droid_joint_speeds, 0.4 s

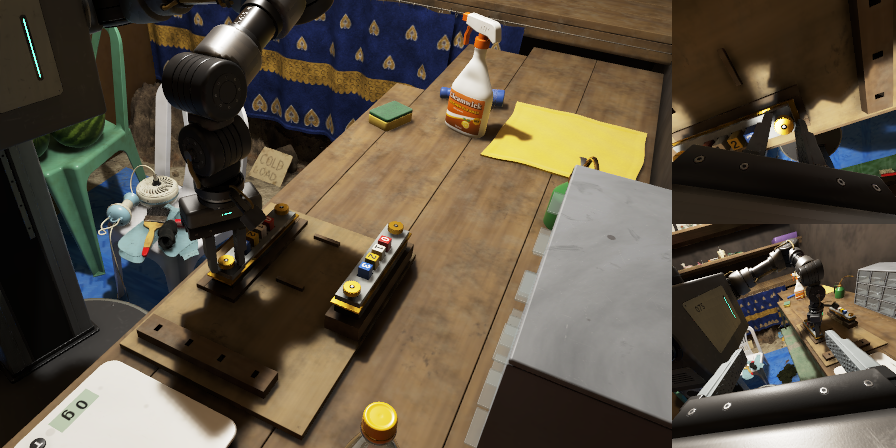R joints 31 61 11 127 -65 51 -98, 364 -262 331, -4 98 -20, 100 3 -2, 110. L joints 104 18 -113 107 -68 8 -23, 491 134 61, 0 0 -100, -36 -93 0, 33. Torso joints 626. Camera 1031 -273 655, -49 62 -61, 76 65 5

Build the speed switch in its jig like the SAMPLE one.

[-0.01, 0.00, 0.01, 0.00, 0.00, 0.00, 0.00, 0.00, -0.02, 0.00, 0.04, 0.00, -0.05, -0.01, 2.06, 0.70, 0.001]
